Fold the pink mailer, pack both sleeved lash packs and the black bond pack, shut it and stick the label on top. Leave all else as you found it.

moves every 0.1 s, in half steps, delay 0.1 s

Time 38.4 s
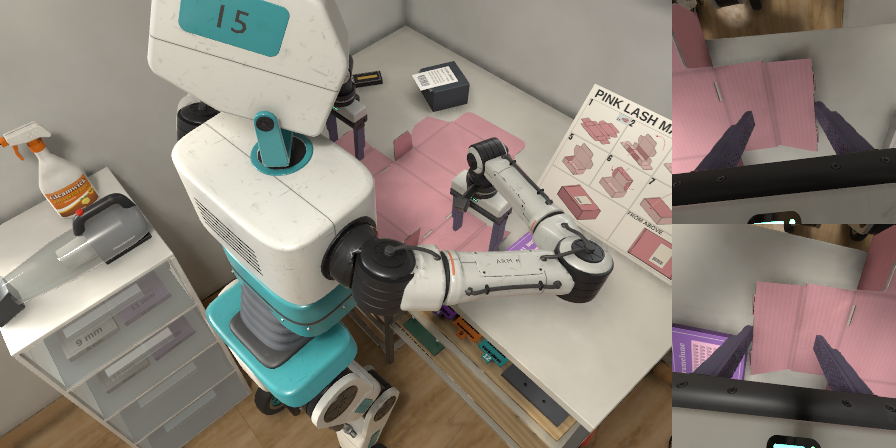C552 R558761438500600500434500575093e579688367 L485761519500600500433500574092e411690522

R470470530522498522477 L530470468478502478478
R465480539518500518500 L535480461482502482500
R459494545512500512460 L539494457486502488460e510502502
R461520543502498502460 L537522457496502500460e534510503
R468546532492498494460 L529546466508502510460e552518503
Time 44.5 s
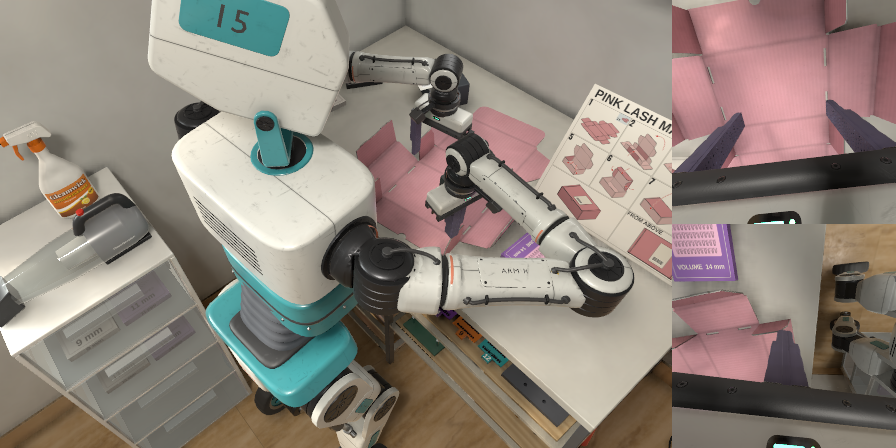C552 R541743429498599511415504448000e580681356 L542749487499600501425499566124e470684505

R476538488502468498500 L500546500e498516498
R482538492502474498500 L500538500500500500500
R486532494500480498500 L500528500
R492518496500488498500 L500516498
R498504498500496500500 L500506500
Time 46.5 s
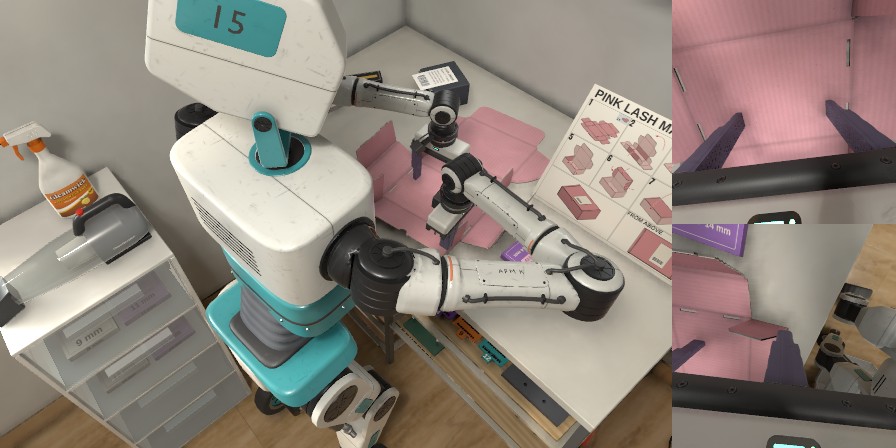C552 R541755432497599511433506426000e580685359 L543771487500600500425500567123e471695502

R545478551
R547490555 L496534500
R549500555
R549510551
R547516549
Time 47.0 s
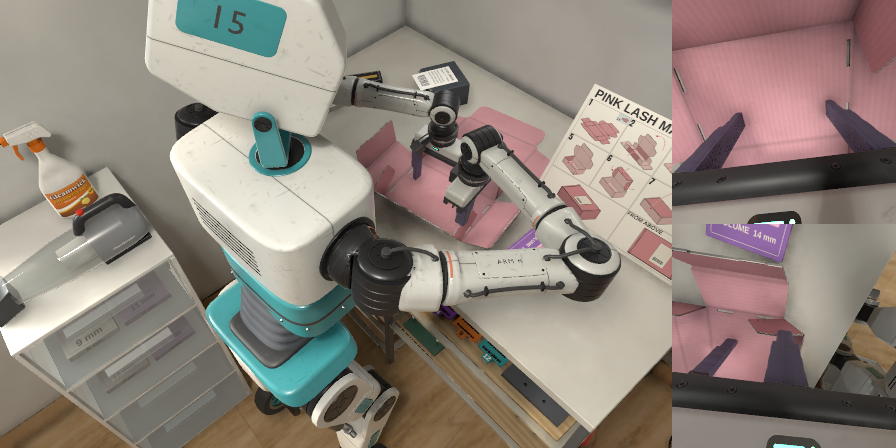C552 R551750444496599511434506426000e580683366 L543771487500600501425500566123e471695502

R541522545
R535526539e496504522
R522522524
hold
hold
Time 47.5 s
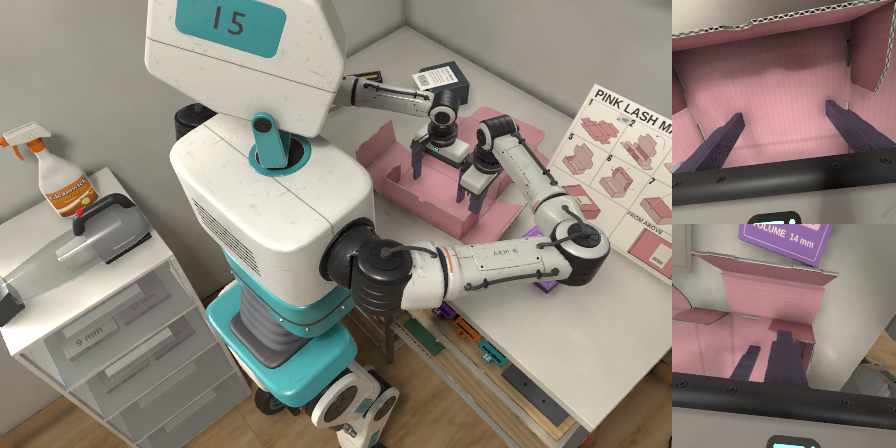C552 R559753453496599511434506426000e579684373 L543771487500600501425500566123e471695502

R508512506
L496530500
L496506498
L494474496
L494434494e500460512
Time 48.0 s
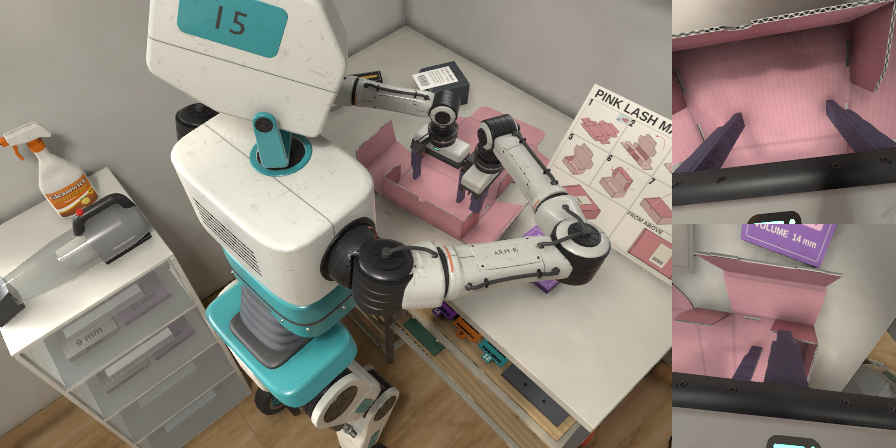C552 R560754454496599512433506426000e578684373 L543770486499600501425499566124e471695502

L492404494
L482404482
L471418466
L455450447
L443484433
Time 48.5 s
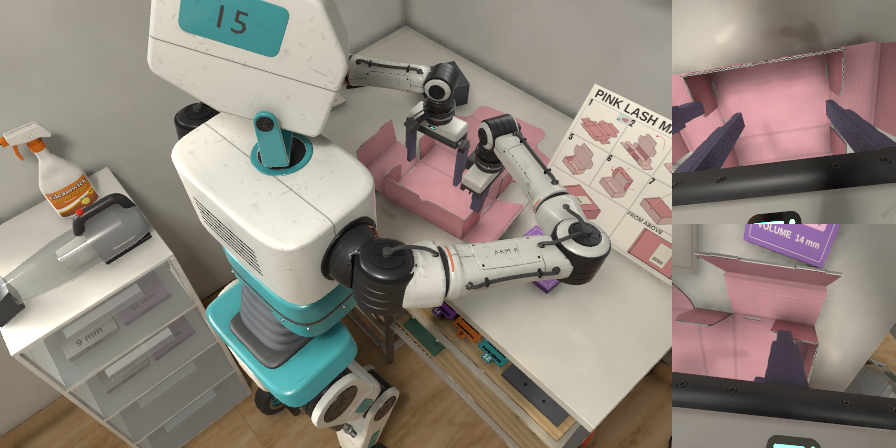C552 R561754455497599512433507426000e579684373 L538747480499600502425498566124e469684506

L443506435498498502500
L453516447e492510504
L471526466
L488532484
L496534496
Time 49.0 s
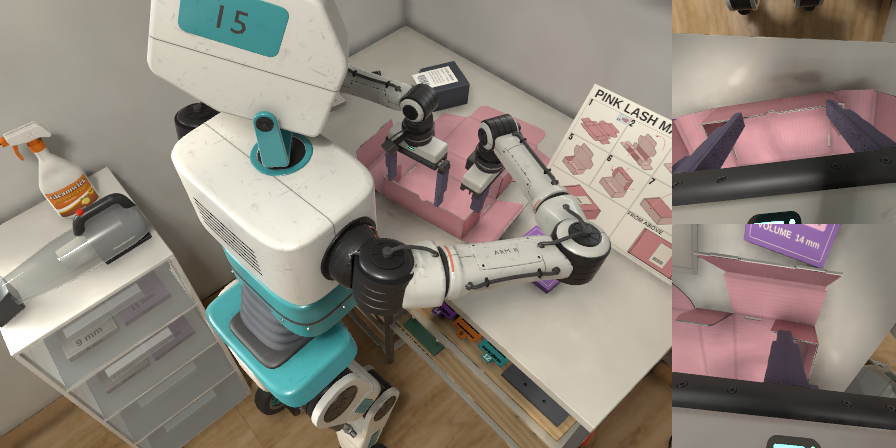C552 R561754455497599512433507426000e579684373 L526750467499600502425498566124e465686509

L500530500
L500522502
hold
hold
R506486504
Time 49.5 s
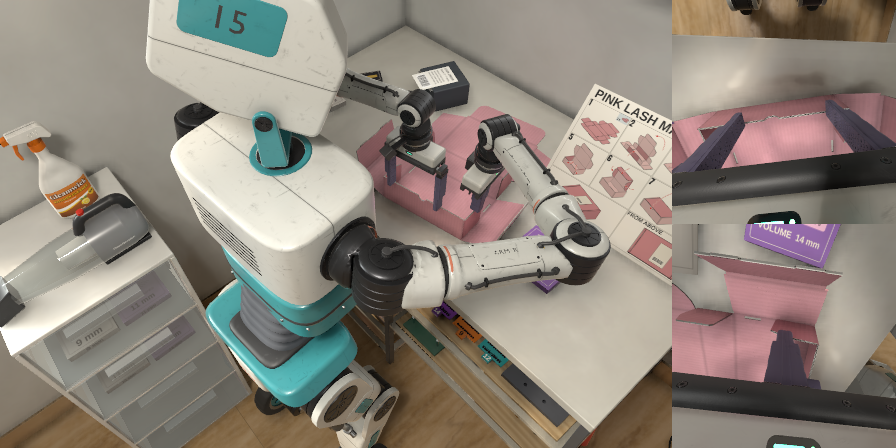C552 R561754455497599512433507426000e578684373 L525752466500600501425500566123e464689509

R516462512498500502540
R537462539498500502540 L500520504502500504500
R555480563496498504540
R565492573496498504540 L500526504
R565502575496498504540 L500532504
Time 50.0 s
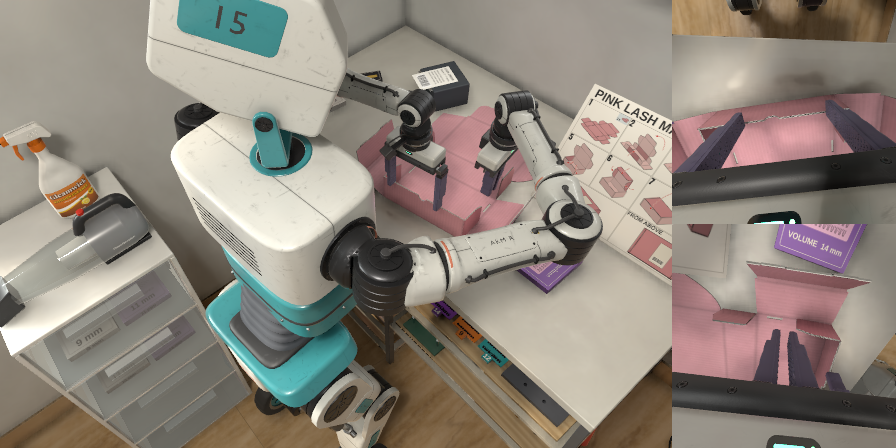C552 R570747464495599510434504425023e577681381 L525752466500600500425500566123e464689509

R561514569496500502540
R557524565498500500538
R541542545498500500500
R520560524
R510562508
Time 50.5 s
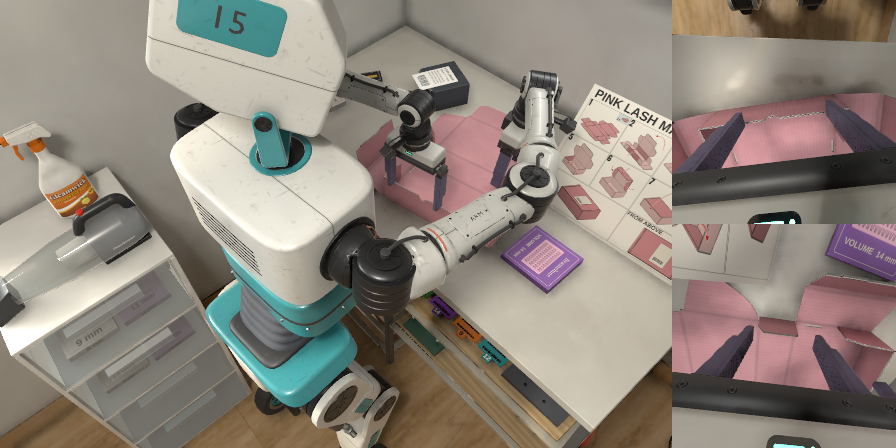C552 R583753479491599506434499425090e566682403 L525752466500600501425500566123e464689509

R506548504e496514500
R500530498
R494512492
R492502488
R494496488
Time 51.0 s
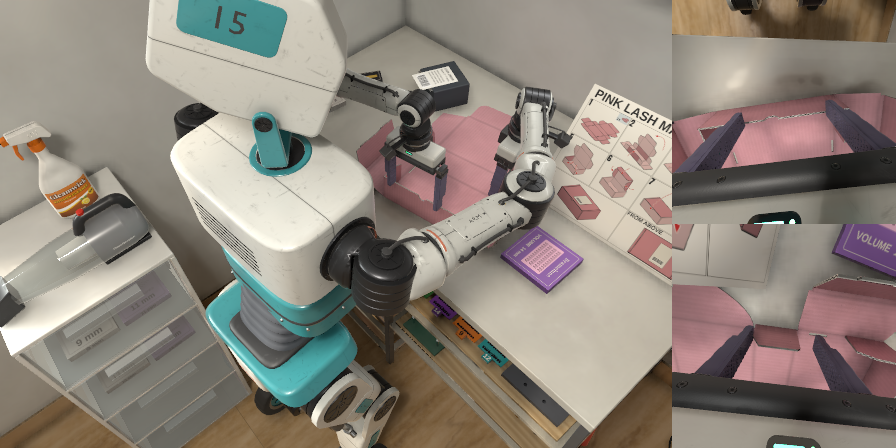C552 R582761479493599507434500425091e566686403 L525752466500600501425500566123e464689509

R490488486
R486480482
R478476476
R472476470
R467480464
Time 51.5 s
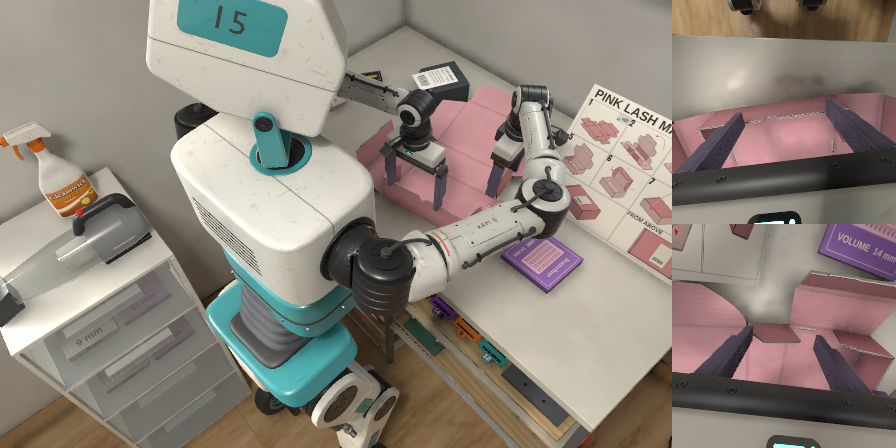C552 R579754475494599509434503425092e570684396 L525752466500600501425500566123e464689509

R465484459
R463492455494498506500
R461498455492498506500
R461508455492500508500e512498470
R463516455492500508500
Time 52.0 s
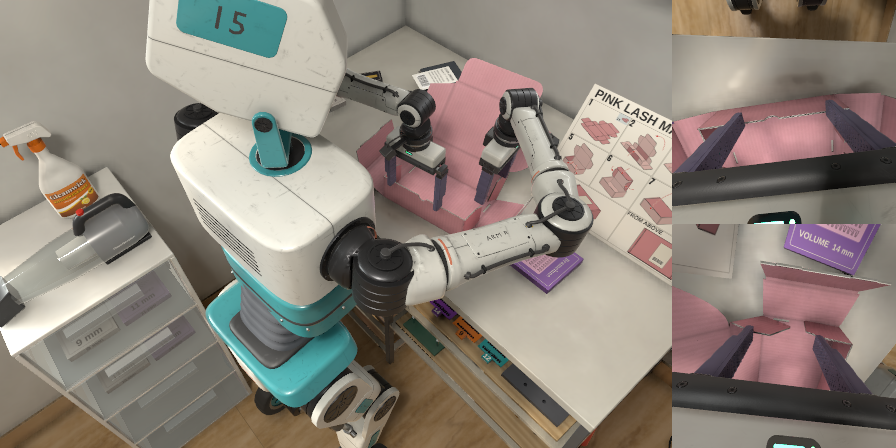C552 R569749465493599508434501424091e575683386 L525752466500600501425500566123e464689509

R467524456492500506500
R469530462492500506500
R480528474
R492520488
hold
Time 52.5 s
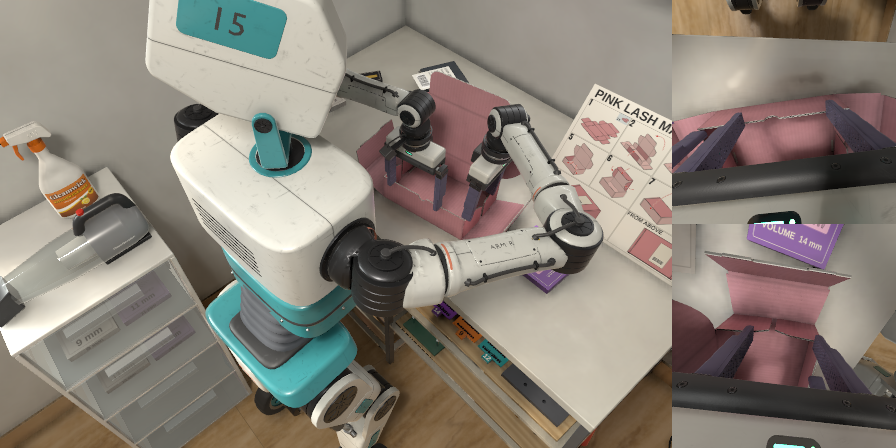C552 R562753456491599505435498424090e577684378 L525752466500600501425500566123e464689509

hold
R500518500498500502500 L500526502
R498522500 L500518504502500504500
R498524500498500500500 L498496508504500496500
L494468516508498484500
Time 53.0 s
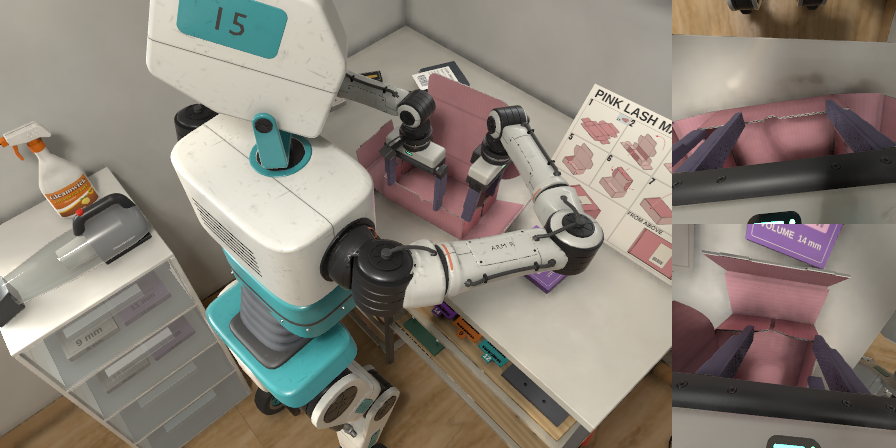C552 R562753456491599505435498424090e578684378 L525752466501600501425500566124e464689509

L492436524510498474500
L490422532512498468500e445462537
L483434550514498468500e429464539
R500522502 L473454570516496472460
L465480589518496476460
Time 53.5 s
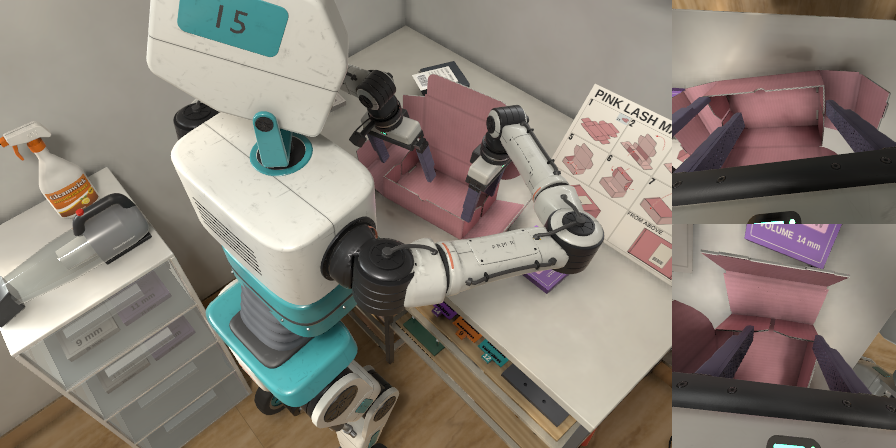C552 R561753456491599505435498424090e577684378 L521736476528595512425513565124e451682518

L464498599520496480460
L462508601520496482500
L460508601522494480460
L460506601522494480460
L462504599520494480478e386498490
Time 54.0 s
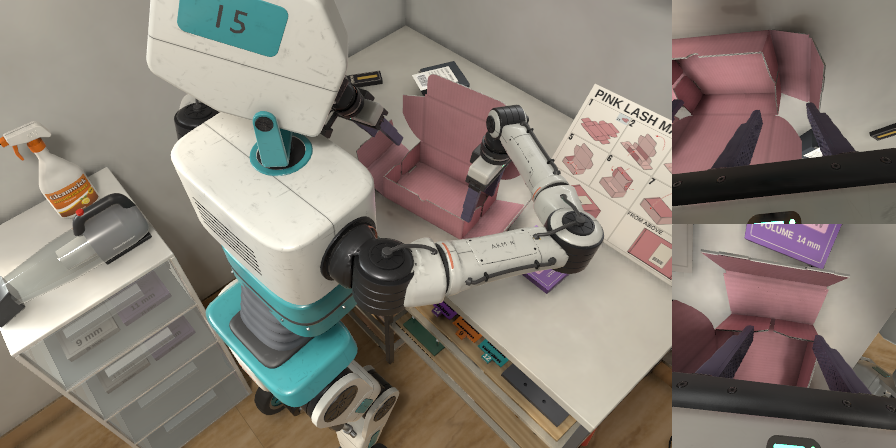C552 R561753456491599504435497424090e577684378 L511735503546583531426517565057e421683524

L460504599520494480500e390494480
L462508599522494480500
L469526592522494480500
L479544582522494478500
L497564550518496482500
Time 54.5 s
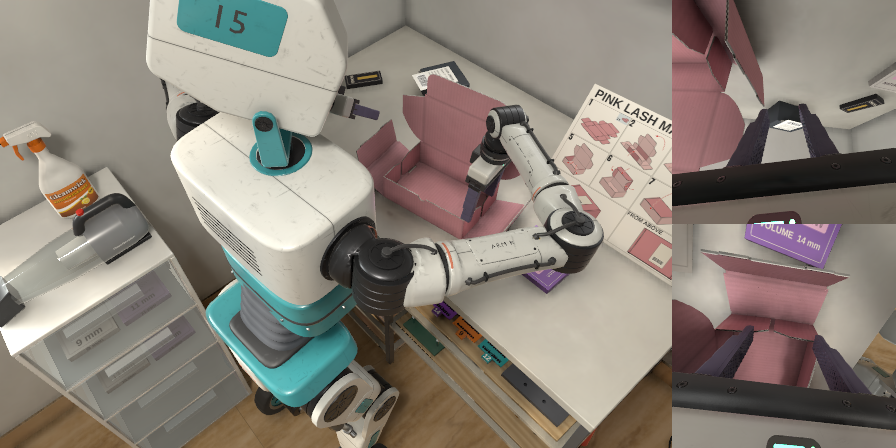C552 R561753456491599504435497424090e577684378 L501739529559565548426519564045e392683519

L512576520514496486500
L518570506510496488500
L516554502508498492500
L510530502
hold
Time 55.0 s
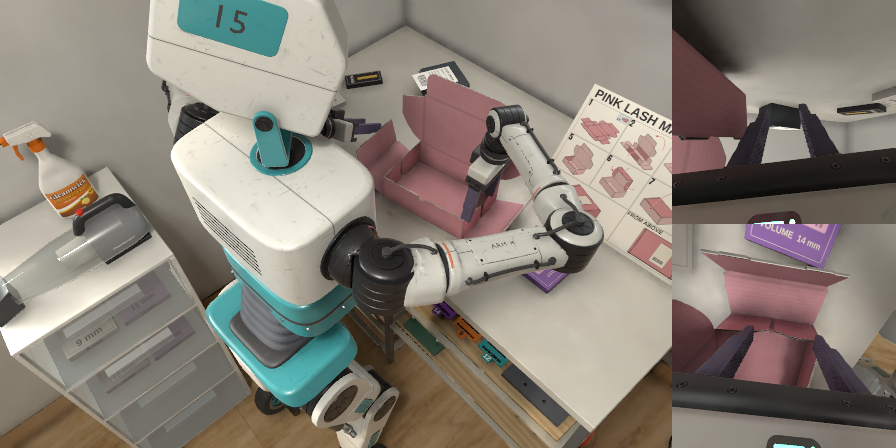C552 R561753456491599504435497424090e577684378 L503755533564552556427521565045e392693517

hold
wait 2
L502504502
L504504502
hold
hold
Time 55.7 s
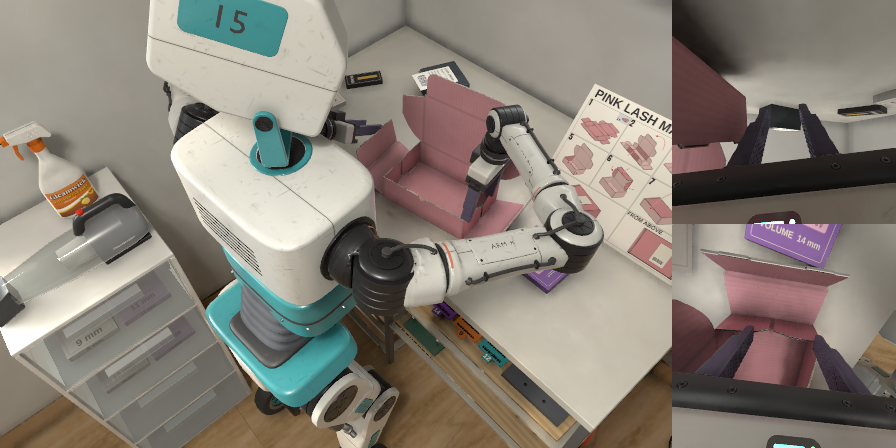C552 R561753456491599504435497424090e577684378 L503755533564552556427521565045e393694517

hold
L526504484e530512508
L547506465498500498500e552524511
L545500465490500488500e534518505
L532492474480500478500
L528492478476500472500
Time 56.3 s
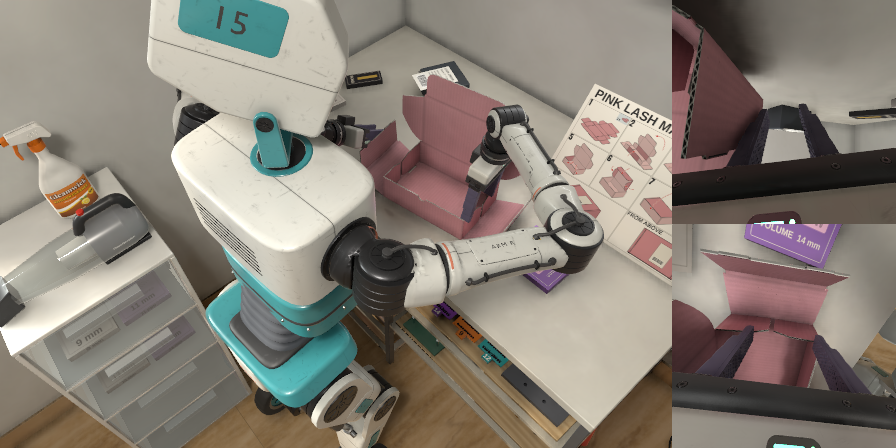C552 R561753456491599504435497424090e577684378 L510755528566551555427525564045e400697518

L530496476476500472500
L532498476476500472500
L534500473478502474500
L540498467482502478500
L547494461486502484500e532522500
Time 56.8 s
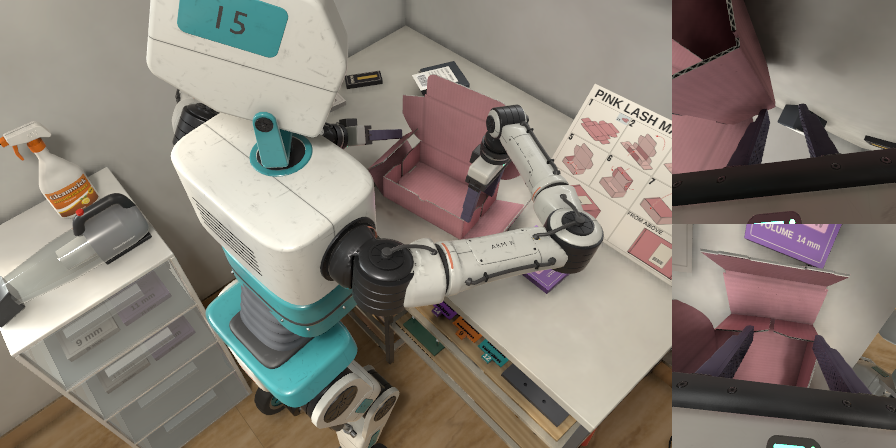C552 R561753456491599504435497424090e577684378 L518753521578543545438557554045e399701516

L547498459
L541498465498500500500
L536500471502500504500
L532500478506500508504
L524502484512500516500
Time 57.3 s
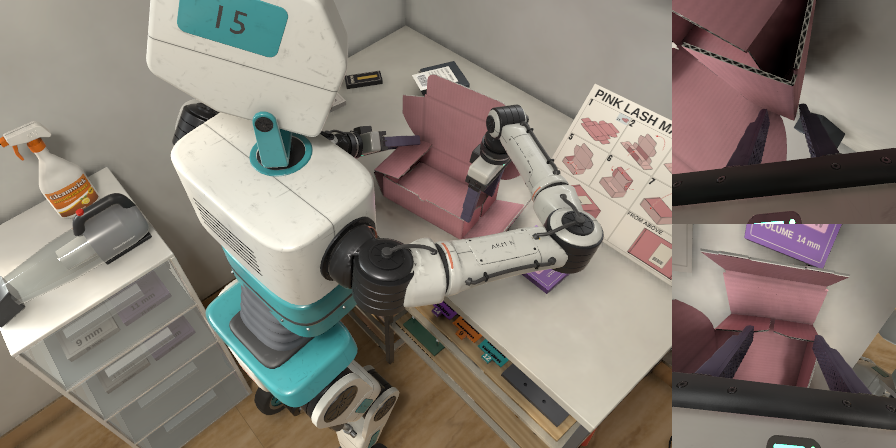C552 R561753456491599504435497424090e577684378 L529751511581541542442563551046e409708516

L518506488518502524509
L514506490522502528500e560494505
L514506492524500530500
L512510494524500528500
L508514498522500528489
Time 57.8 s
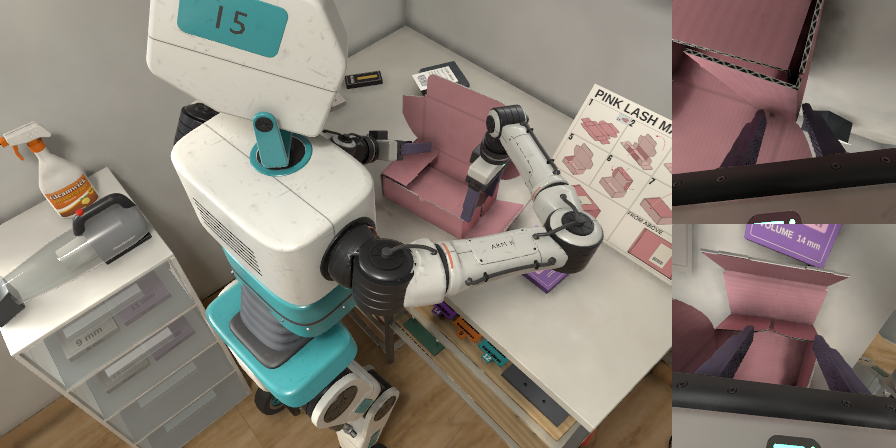C552 R561753456491599504435497424090e577684378 L534752507572548550431540561055e425708516

L504522500522500528500
L502530502522500528483e552502489
L500536502520500526500
L502544496516500522489
L500544500510500516500
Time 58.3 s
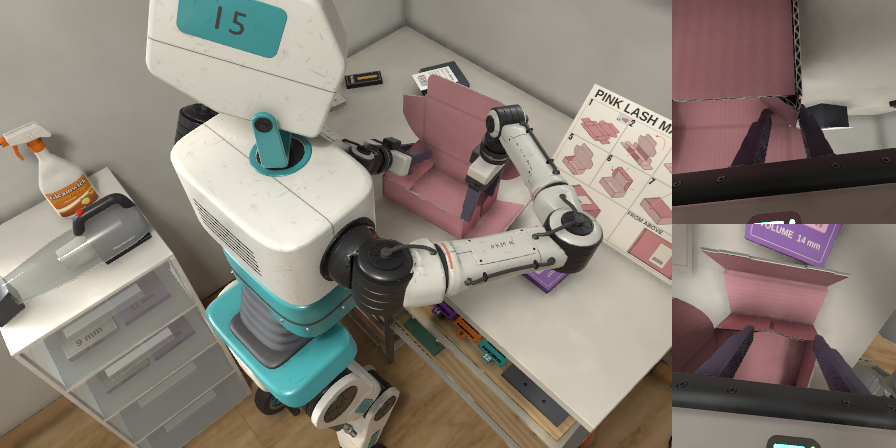C552 R561753456491599504435497424090e577684379 L534757507559552562425507566039e438709514

L500540498504502510490
L492532506
L486532510500498504490
L486528510500498504490
L492520508500496504482
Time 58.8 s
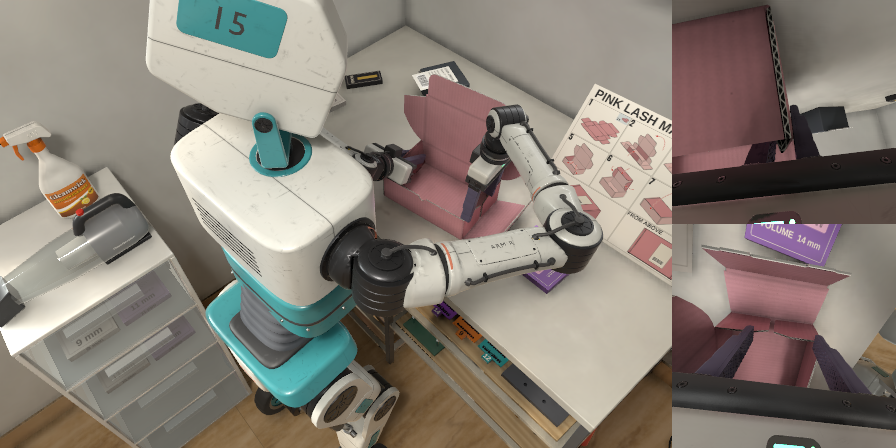C552 R561753456491599504435497424090e577684379 L532762509556552564426497567018e439711513

L494516506
L498516504
L496526504502496504500e510504494
L494538506
L492550508
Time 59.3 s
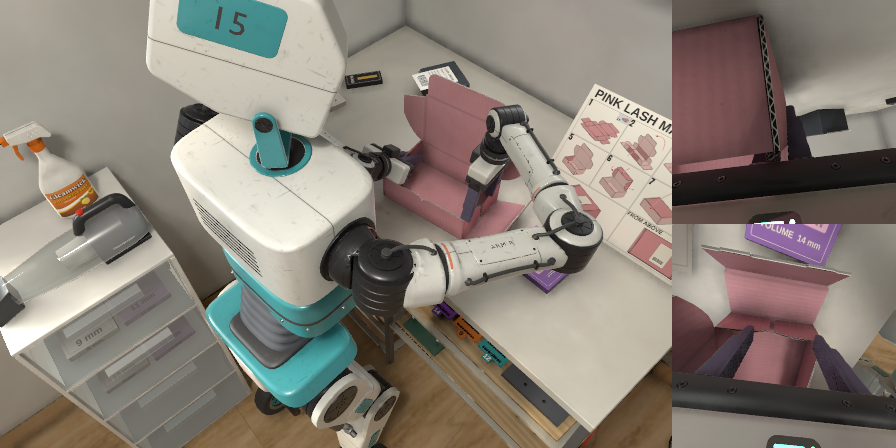C552 R561753456491599504435497424090e577684379 L532763509557552564426498567009e437710513

L492560508
L490560508
L490558508502496508506
hold
hold
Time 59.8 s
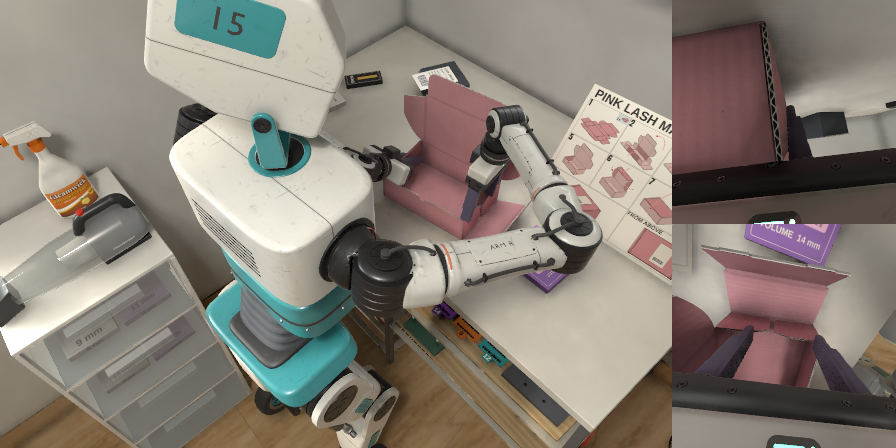C552 R561753456491599505435497424090e577684379 L531765509556554563426499567009e437711513

hold
L494538510512498498500
hold
hold
R504504498506510498500 L498526508512498498490
R506482494512520496500 L500516506
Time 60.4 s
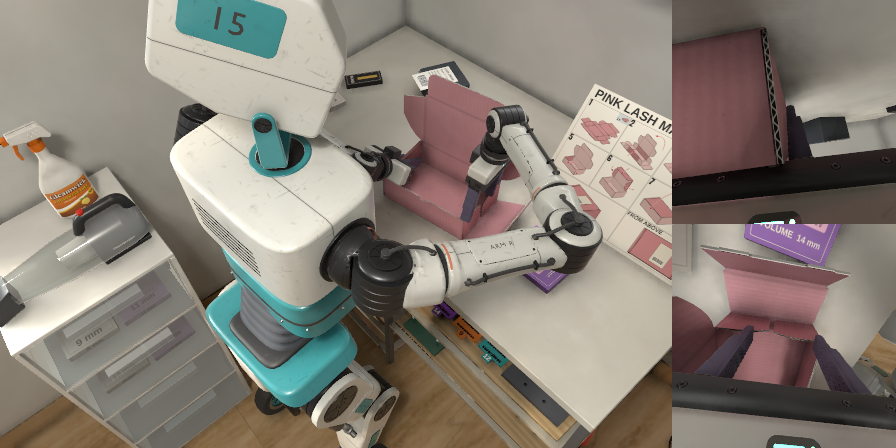C552 R561753455491599505434498425090e577684379 L531766509554557562426498567009e438710513

R506456490518526492500 L500514506
R508438488520528492500
R512442488520530494500
R518452490518532496500
R522464488518532500500
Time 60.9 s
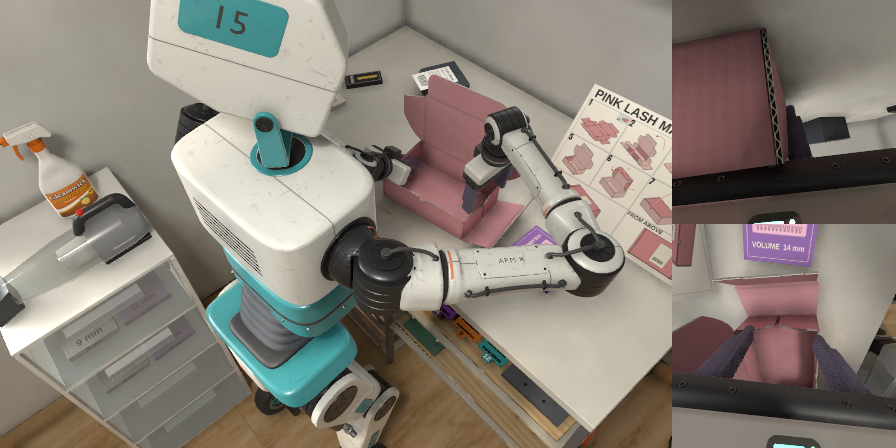C552 R563740452501597523417514445090e580680365 L531766509554557562426498567009e437711513

R526474490520532504460
R528486492520530506460
R532494494518530506460e497496448
R534498493518530506462e495498450
R536500493518530508500
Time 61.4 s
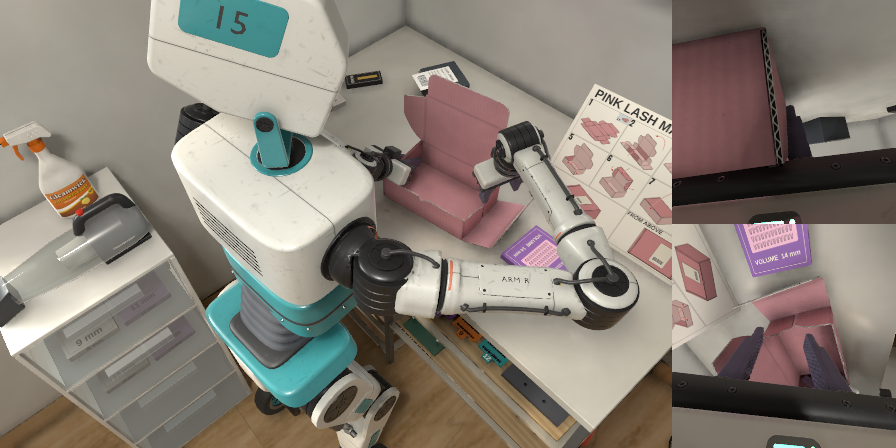C552 R571734449508592539405518476051e580679351 L531766509554557562426498567009e437711513

R536504493520530510500
R538504495520532508500
R538504493518532508500
R538504493520530508500
R538504493520530508500
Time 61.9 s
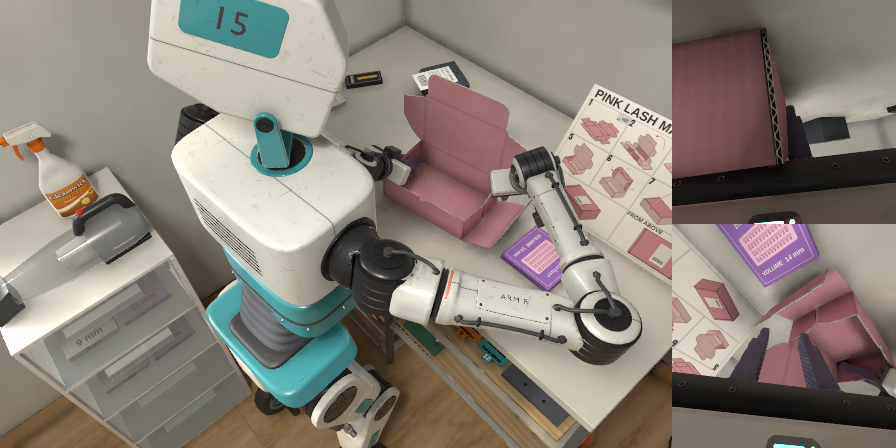C552 R581734447515584552401512508044e577681338 L531766509554557562426498567009e437711513

R538504493520530510500
R538504493520530510500
R540504491520530508500
R540504491518530508500
R540504491518530508500
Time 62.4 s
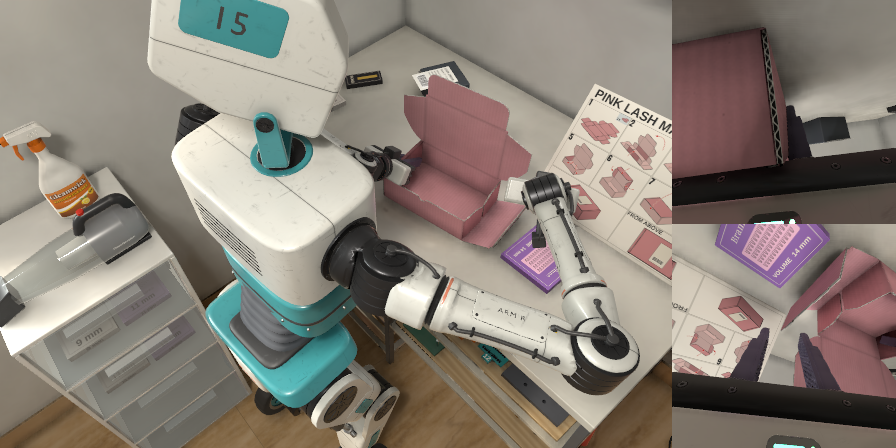C552 R591735445525574562407500537044e574683329 L531766509554557562426498567009e437711513

R538508493520532508500
R538514493522532506500
R538526495522530506500
R534538499522526504500
R524558510520520498500
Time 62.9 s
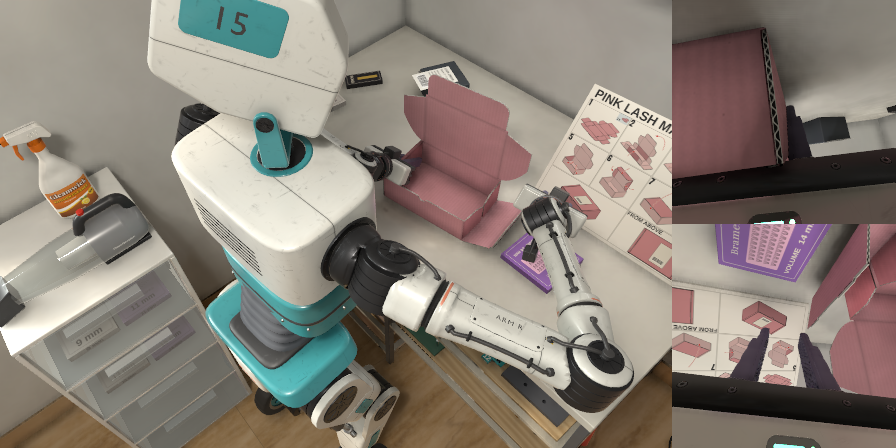C552 R601739443539563567422485561044e571686324 L531766509554557562426498567009e437711513

R510572516518512494500
R502568516514506494500
R500554514510502494500
R500530508
R500512502
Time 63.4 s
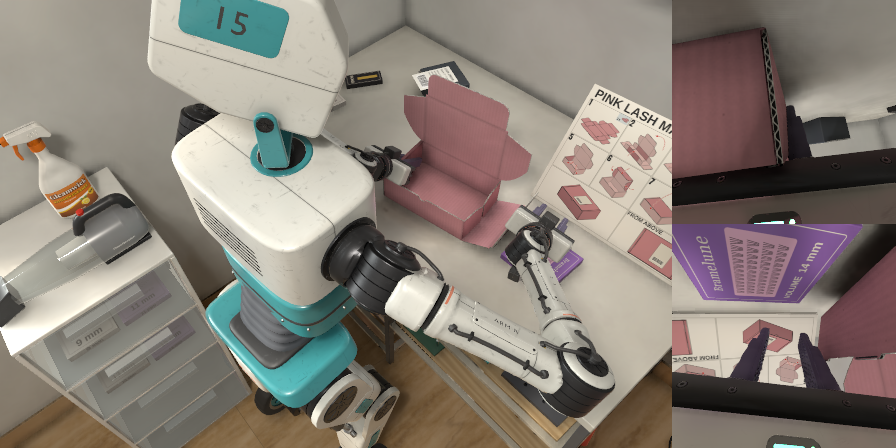C552 R603755446547552571426479564044e569698327 L531766509554557562426498567009e437711513

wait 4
R502502502
hold
hold
R502502502
hold
hold
R478506518500502500500e502510516
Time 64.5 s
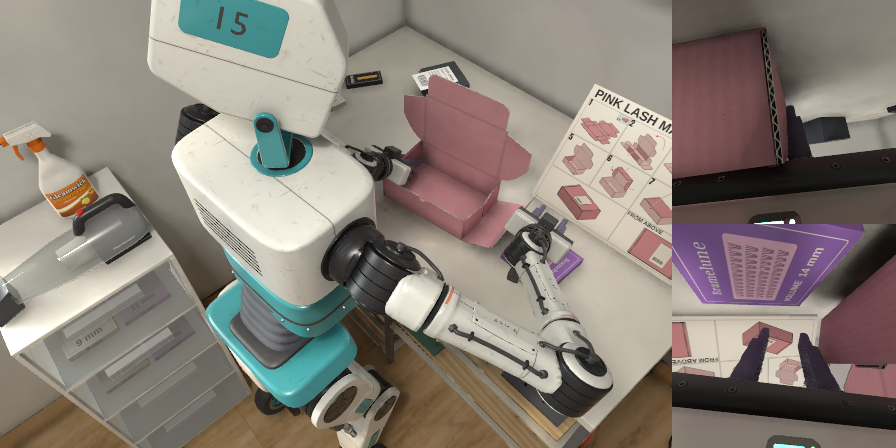C552 R603755447547552571426480564044e569699327 L531766509554557562426498567009e437711513

R458510533502504502500e502524530
R459500535510504512500
R468492526520502522500
R474490524524500528500
R472494526524498528500
